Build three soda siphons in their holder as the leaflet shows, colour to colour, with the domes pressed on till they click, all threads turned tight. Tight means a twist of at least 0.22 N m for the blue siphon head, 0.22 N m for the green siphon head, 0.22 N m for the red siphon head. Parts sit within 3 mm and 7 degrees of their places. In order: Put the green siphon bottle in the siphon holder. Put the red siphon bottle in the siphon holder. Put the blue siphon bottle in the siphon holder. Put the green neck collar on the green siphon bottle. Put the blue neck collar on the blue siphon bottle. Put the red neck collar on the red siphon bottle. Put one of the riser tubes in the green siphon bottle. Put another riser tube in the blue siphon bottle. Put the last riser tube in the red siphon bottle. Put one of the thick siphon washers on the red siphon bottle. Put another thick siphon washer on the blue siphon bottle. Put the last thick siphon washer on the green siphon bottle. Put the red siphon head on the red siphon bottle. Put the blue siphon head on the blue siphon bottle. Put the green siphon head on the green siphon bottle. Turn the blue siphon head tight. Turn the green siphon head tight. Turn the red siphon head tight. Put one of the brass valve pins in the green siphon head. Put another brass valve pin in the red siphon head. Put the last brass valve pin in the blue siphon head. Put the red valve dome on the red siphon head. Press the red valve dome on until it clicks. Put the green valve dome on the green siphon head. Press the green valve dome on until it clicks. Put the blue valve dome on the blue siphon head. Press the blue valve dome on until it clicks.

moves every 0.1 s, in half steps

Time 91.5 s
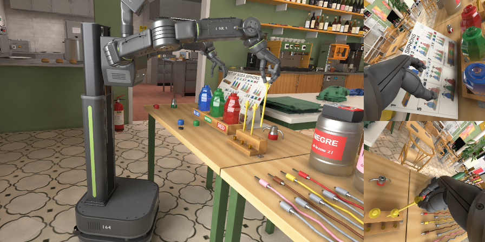C516 R583521480500600500599500490005t512530604i519553608m503544604r492534551l483533546e485487474 L557532620501600500410500544063t513498605i520423605m505423605r492466555l482467550e485488687

Ri499503500
hold
hold
Ri499503500
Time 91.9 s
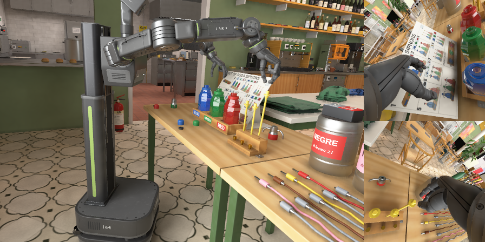C516 R583521480500600500599500490007t512530604i518556608m503544604r492534551l483533546e485487474 L557532620501600500410500544063t513498605i520423605m505423605r492466555l482467550e485488687

hold
Ri500502500
Ri500502500
Ri500501500
